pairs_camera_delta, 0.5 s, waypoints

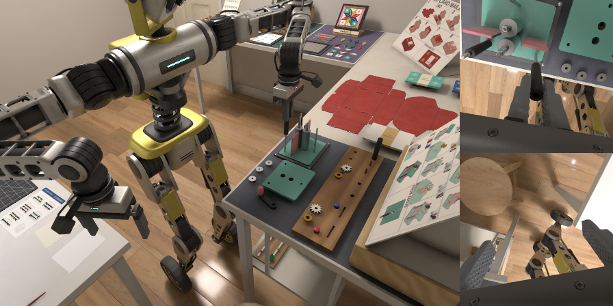R -242 169 633, 8 76 65, -99 -2 14, 110. L 189 -124 960, 8 76 64, -61 55 -57, 15. Base. Camera 715, -8 -76 -65

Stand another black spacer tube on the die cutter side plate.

R: position x=+0 y=+0 z=+0 | L: position x=+4 y=+36 z=+31 grip=-15 | base forward=+0 left=+0 turn_left=+0.0
